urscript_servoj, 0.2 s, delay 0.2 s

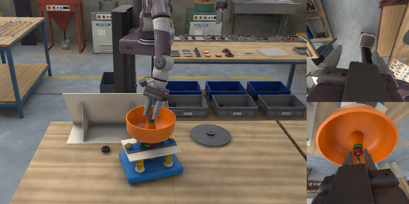R joints 69 46 21 84 -46 21 -92, 182 -666 271, -16 -31 -94, 90 -43 -1, 36. L joints 18 17 1 113 0 50 -18, 399 301 481, 0 0 -100, 0 -100 0, 94. Torso joints 986. Base. Camera 443 -1801 914, -19 87 -45, 97 22 2
servoj([1.2044, 0.8024, 0.3640, 1.4645, -0.8008, 0.3721, -1.6023]) # right
rq_move(158) # right
servoj([0.3211, 0.2955, 0.0108, 1.9635, -0.0002, 0.8727, -0.3211]) # left
rq_move(0) # left
set_torso([0.986])
set_base([0.000, 0.000, 0.0000])

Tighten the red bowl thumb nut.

servoj([1.3063, 0.9876, 0.0875, 1.4434, -0.0606, 0.5481, -2.7470]) # right
servoj([0.3209, 0.2968, 0.0107, 1.9621, -0.0005, 0.8727, -0.3207]) # left
set_base([0.000, 0.000, 0.0003])
